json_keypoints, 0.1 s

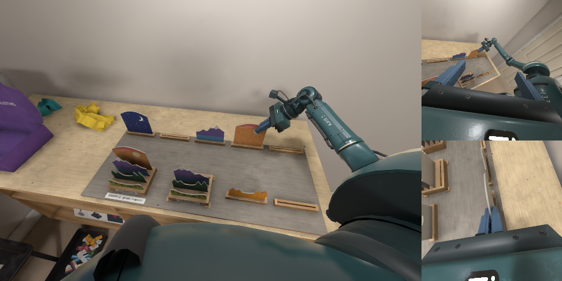R 511 -389 126, 32 56 -77, 87 -49 0, 2. L 398 178 524, 11 -94 -32, -88 -24 40, 110. Base. Head -21 47. Camera 104 -28 604, 64 -24 -73, -35 -94 0
{"right": {"points": [473.1, -456.2, 217.9, 501.5, -383.7, 125.9, 520.8, -394.7, 125.9]}, "left": {"points": [385.0, 291.0, 563.0, 341.0, 162.5, 550.1, 455.9, 194.1, 498.1]}, "base": [0.0, 0.0, 0.000], "head": [-0.362, 0.820]}

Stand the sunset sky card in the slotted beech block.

{"right": {"points": [473.2, -456.2, 222.9, 502.4, -384.3, 130.9, 519.9, -394.1, 130.9]}, "base": [-0.1, 0.0, 0.000], "head": [-0.361, 0.817]}
